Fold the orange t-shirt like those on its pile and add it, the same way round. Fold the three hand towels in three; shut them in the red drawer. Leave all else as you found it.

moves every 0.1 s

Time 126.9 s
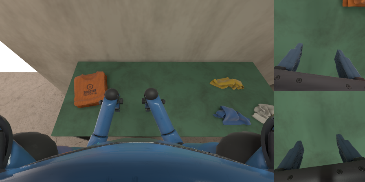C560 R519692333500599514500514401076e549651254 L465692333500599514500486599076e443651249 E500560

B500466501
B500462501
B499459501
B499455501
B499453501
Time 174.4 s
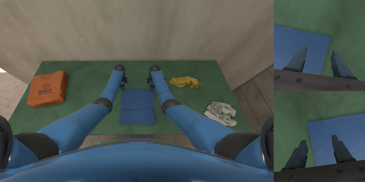C560 R531707381500600500500500400056e543631304 L469707382500600500500500600056e455630305 E500560

R500499499
hold
hold
hold
hold
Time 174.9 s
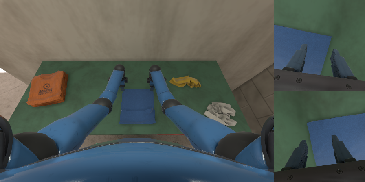C560 R531707381500600500500500400056e543632304 L469707383500600500500500600056e455630306 E500560

R500501501
hold
hold
hold
R500502499 L500502500
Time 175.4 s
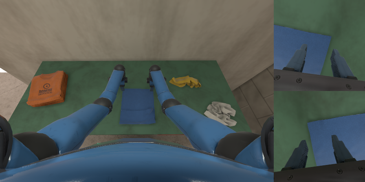C560 R531707381500600500500500400056e543631304 L469707382500600500500500600056e455630306 E500560

R500509499e500509499 L500508500e500509500
R500517500e500518500 L500516500e500518499
R500522500e500522500 L500523500e500522499
R500522501e500521500 L500523501e500521500
R500519500e500522499 L500519500e500522499
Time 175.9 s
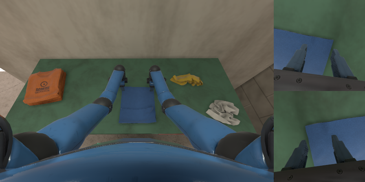C560 R531708381500600500500500400056e543630304 L469707382500600500500500600056e455629306 E500560

R500512499e500517499 L500512500e500517498
L500504499
hold
hold
hold
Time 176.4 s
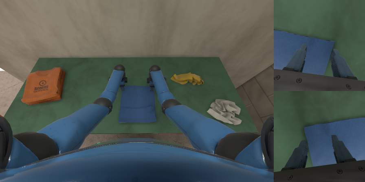C560 R531707381500600500500500400056e543632304 L469707383500600500500500600056e455630306 E500560

hold
R499500488499500500500 L500500487
R498500474498500500496 L501499473499500500496
R498499467498500500500 L501500466498500500500
R498498468 L501499466498500500500
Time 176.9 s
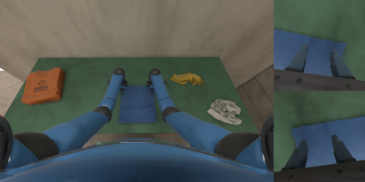C560 R530707372500600498500498400056e544637295 L469706373500600499500501600052e454637296 E500560

R498499469498500500500 L501500467497500500500
R498500469497500500497 L500500469497500500497
R498501470497500500500 L500501469
R498501470 L501501469498500500500
R498499470498500500500 L501500468497500500500
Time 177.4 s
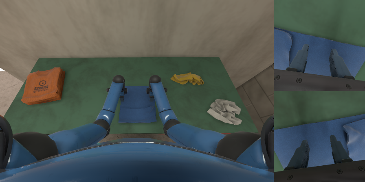C560 R529706354500600495500495400049e546645280 L470706354500600494500506600049e452645281 E500560

R498499469497500500496 L501499468498500500496
R498499470 L501499468498500500500
R498500470498500500500 L500500468497500500500
R498500470497500500500 L500500469
R498500472 L501500471498500500500
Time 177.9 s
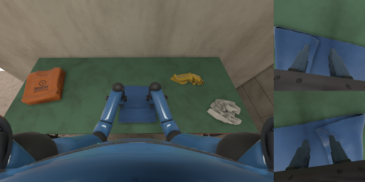C560 R528706338500600490500490400045e548649267 L470706337500600491500509600045e449649266 E500560

R499500482 L501500482
R500500494499500500500 L500500494
hold
hold
hold
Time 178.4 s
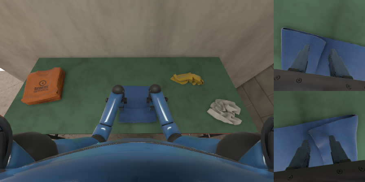C560 R527706335500599489500489401045e548649263 L470706334500599490500510599045e448650263 E500560

hold
R500504499501500500500 L500505498501500500500
R500510499502500500500 L501510497502500500500
R501512500502500500500 L501512497502500500500
R501512500502500500500 L501512498502500500500
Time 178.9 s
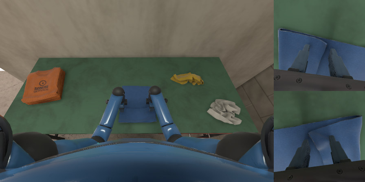C560 R528710335500600492500492400045e549650263 L470710333500600492499508600045e448650261 E500560

R501512501503500500500 L501512498503500500500
R501511501503500500500 L501511498
R500509500 L500508498
R500506499 L500506499
R500504500 L500505500
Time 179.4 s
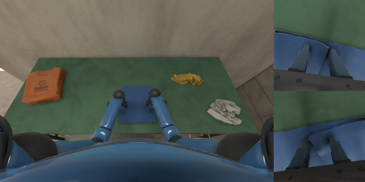C560 R528715335500600495500495400045e549650261 L470715332500600494500506600045e448650259 E500560

R500504500 L500504501
R500503500
R500501500500500500494 L500501500501500500494
R500500499 L500500499
R500500497500500500490 L500500497500500500490
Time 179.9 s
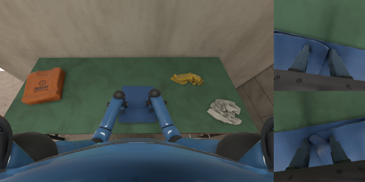C560 R528716335500600494500494400039e549650261 L470716332500600495500505600039e448650259 E500560

R500501496500500500490 L500501496500500500490
R500501497500500500490 L500500497500500500490
R500500497 L500500497
R500500497500500500490 L500500497500500500490
R500501497500500500490 L500501497500500500490
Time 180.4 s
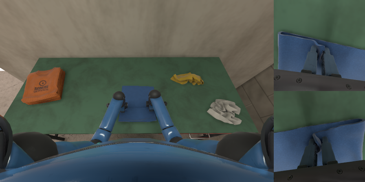C560 R528716333500600494500494400016e549650260 L470716331500600495500505600016e447650258 E500560

R500500497501500500495 L500500497500500500496
R500500497 L500500497
R500500497500500500494 L500500497500500500494
R500501496499500500494 L500501497500500500494
R500501496500500500495 L500501496
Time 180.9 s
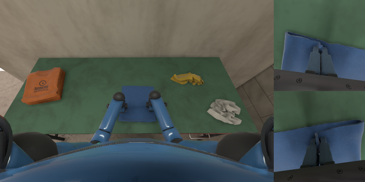C560 R528716331500600495500495400008e550650258 L470716329500600495500505600007e447650256 E500560

R500501496500500500495 L500501496
R500501497 L500500497
R500501498 L500500498
hold
hold
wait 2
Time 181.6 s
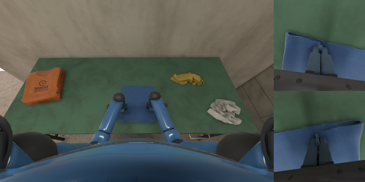C560 R528716330500600495500495400007e550650257 L470716328500600495500505600007e446650255 E500560

R501496500496500500500 L500496501497500500500
R502492501493500500500 L499492502493500500500
R502492503492500500500 L499492503492500500500
R501494504492500500500 L499494504492500499500
R502496504491500500500 L500496505491500499500
